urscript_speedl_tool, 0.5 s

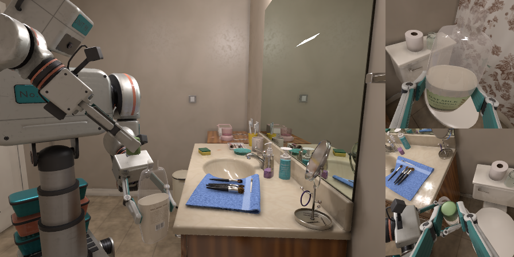R -139 101 480, 65 71 28, 40 0 -92, 29. L -95 279 515, 51 50 -70, -80 0 -60, 79. Camera 428, 0 15 99, 100 1 0

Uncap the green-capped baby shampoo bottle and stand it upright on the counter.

speedl(in_tool([0.003, -0.086, 0.152, -0.01, 0.00, 0.01]), a=5) # right
rq_move(213) # right
speedl(in_tool([0.005, -0.237, -0.016, 0.42, 0.01, -0.24]), a=5) # left
rq_move(131) # left
